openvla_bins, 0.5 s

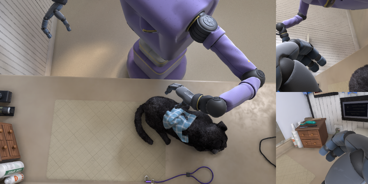R -342 -260 952, 29 85 43, -93 35 -8, 70, tips 17 -3 105, 26 83 106, 7 83 106. L 150 30 945, -54 37 75, 48 87 -9, 57, tips 17 -4 106, 26 -76 106, 7 -76 106. Camera 1199, 0 -23 -97

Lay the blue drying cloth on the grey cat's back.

128 128 128 128 128 128 218 128 128 128 128 128 128 128 128 128 142 66 103 105 118 131 177 128 128 128 128 128 128 128 128 128
